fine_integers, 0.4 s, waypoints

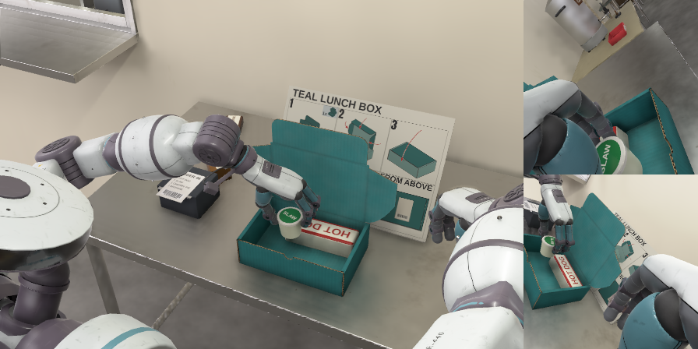R 638 -496 263, 12 12 -98, 67 72 17, 40, tips 22 28 153, 30 88 155, 6 88 155. L 689 -132 131, 20 -7 -98, -35 92 -14, 47, tips 22 -23 153, 30 -91 155, 6 -89 154. Base. Camera -163 -670 1023, 65 46 -61, 55 -83 -5
63846,-49563,26290,11169,28494,2454,3966,2161,2812,15321,2976,8828,15488,560,8807,15456,68886,-13210,13080,-5523,28975,-1647,4699,2202,-2271,15304,2972,-9077,15450,578,-8942,15435,0,0,0

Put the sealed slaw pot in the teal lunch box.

63861,-49531,26293,11168,28496,2450,4002,2158,2858,15312,2973,8835,15487,557,8841,15512,68997,-13139,8430,-5529,28971,-1657,3200,2345,-3764,15040,2980,-8082,15279,602,-8556,15334,5,5,4
